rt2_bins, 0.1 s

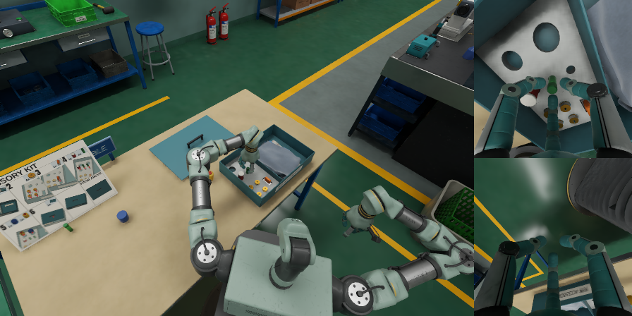R 330 -282 149, 0 0 -100, 1 100 0, 27, tips 0 -21 146, 19 11 147, -19 11 147. L 594 180 64, 0 0 -100, 84 -54 0, 27, tips 0 22 147, 19 -11 147, -19 -11 147. Base. Camera -182 113 1062, 63 11 -77, 23 -97 5

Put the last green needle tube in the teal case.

0 128 128 128 128 128 128 207 128 128 128 128 128 128 128 128 128 128 128 133 128 128 128 205 128 128 128 128 128 128 128 128 128 128 128 128
